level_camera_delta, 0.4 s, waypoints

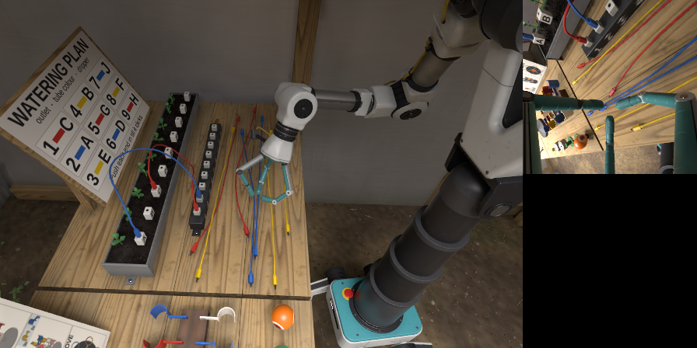R -15 694 497, -36 84 -40, 84 48 25, 23, tips 0 -18 167, 16 9 167, -15 9 167. Base. Camera 786, 0 76 66, 100 -1 0

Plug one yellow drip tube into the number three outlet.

R549521478503579453501t500500500i500500500m500500500 B500500500
